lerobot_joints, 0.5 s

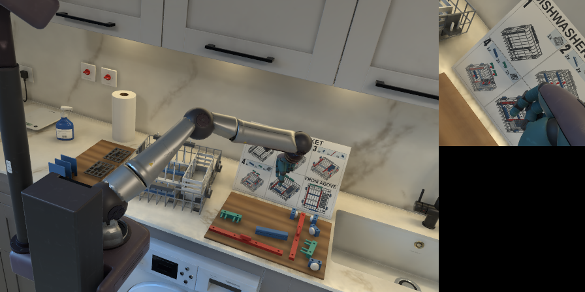R joints 27 61 -45 50 74 76 -87, 605 -393 157, -3 -2 -100, 94 33 -4, 31, tips 15 15 124, 15 79 125, 6 43 74, -10 40 66, -22 39 60. Torso joints 784. Base. Camera -629 -481 900, 85 23 -47, 33 -94 13
{"j1.pos": 27.0, "j2.pos": 61.3, "j3.pos": -44.9, "j4.pos": 49.6, "j5.pos": 74.3, "j6.pos": 75.6, "j7.pos": -87.2, "grip.pos": 33, "thumb_x.pos": 15.2, "thumb_y.pos": 14.9, "thumb_z.pos": 123.9, "index_x.pos": 15.4, "index_y.pos": 79.0, "index_z.pos": 124.9, "middle_x.pos": 6.2, "middle_y.pos": 43.4, "middle_z.pos": 74.1, "ring_x.pos": -10.0, "ring_y.pos": 40.2, "ring_z.pos": 65.9, "little_x.pos": -21.7, "little_y.pos": 39.4, "little_z.pos": 59.6, "t1.pos": 784.3, "forward.pos": 0.0, "left.pos": 0.0, "turn_left.pos": 0.0}

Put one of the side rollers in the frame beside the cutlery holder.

{"j1.pos": 34.0, "j2.pos": 72.5, "j3.pos": -44.3, "j4.pos": 42.8, "j5.pos": 80.3, "j6.pos": 62.4, "j7.pos": -76.6, "grip.pos": 33, "thumb_x.pos": 15.2, "thumb_y.pos": 14.6, "thumb_z.pos": 123.9, "index_x.pos": 15.4, "index_y.pos": 79.2, "index_z.pos": 124.9, "middle_x.pos": 6.2, "middle_y.pos": 43.4, "middle_z.pos": 74.2, "ring_x.pos": -10.0, "ring_y.pos": 40.2, "ring_z.pos": 66.0, "little_x.pos": -21.4, "little_y.pos": 39.4, "little_z.pos": 59.7, "t1.pos": 785.0, "forward.pos": 0.0, "left.pos": 0.0, "turn_left.pos": 0.0}
